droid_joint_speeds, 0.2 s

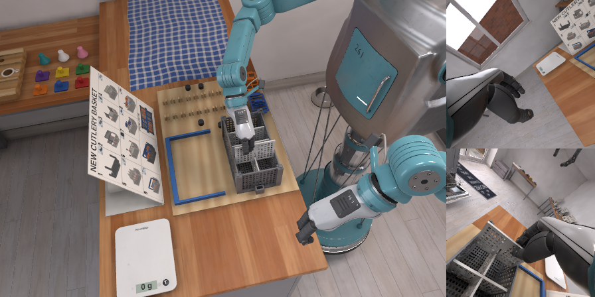R joints 73 20 -86 78 96 -46 -31, 482 25 169, -1 10 -99, 18 98 10, 0, tips 16 40 124, 22 53 125, 5 54 125. L joints 87 73 -64 105 76 -80 30, 480 390 393, 0 0 -100, -100 1 0, 40, tips 15 -19 124, 21 -74 125, 4 -74 125. Torso joints 497. Base. Camera 706 564 1027, -15 -54 -83, -94 34 -5

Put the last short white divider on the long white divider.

[-0.11, -0.03, 0.02, -0.10, 0.03, 0.02, -0.17, 1.00, 0.000, 0.000, 0.000, 0.000, 0.000, 0.000, 0.000, 0.000, 0.000, 0.00, 0.00, 0.00, 0.00, 0.00, 0.00, 0.00, 0.58, 0.000, 0.000, 0.000, 0.000, 0.000, 0.000, 0.000, 0.000, 0.000, 0.000, 0.000, 0.000, 0.00]
